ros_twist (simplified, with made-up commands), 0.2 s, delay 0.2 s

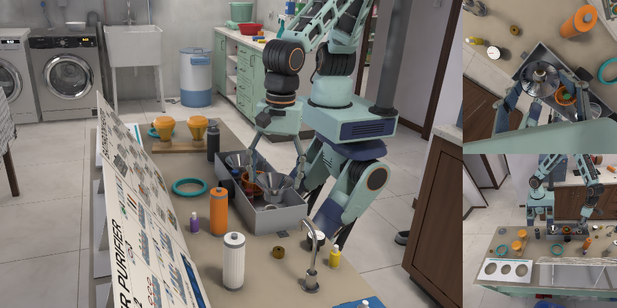R 394 368 934, 1 0 -100, 83 -56 0, 91. Base. Camera 754 1110 1361, -29 -86 -41, -95 31 2

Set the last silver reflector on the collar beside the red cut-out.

twist: {linear: {x: 0.000, y: 0.000, z: -0.004}, angular: {x: 0.00, y: 0.00, z: 0.00}}
gripper: {position: 0.086}
cmd_vel: {linear: {x: 0.000, y: 0.000}, angular: {z: 0.00}}
